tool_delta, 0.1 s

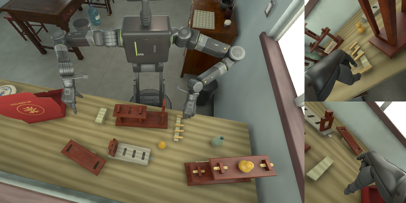R -457 778 443, 0 100 -1, -7 -1 -100, 71, tips 15 -12 123, 15 105 124, 6 44 74, -10 40 66, -21 39 59. L 210 892 425, 0 100 -1, 24 1 97, 11, tips 15 -28 124, 15 -65 125, 6 -43 74, -10 -40 66, -21 -39 60. Base. Camera 947, -1 86 51, 100 1 0

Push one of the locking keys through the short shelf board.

R501501500500500500499t500500500i500500500m500500500r500500500l500500500 L499500501500500500501t500500500i500500500m500500500r500500500l500500500 B500500500
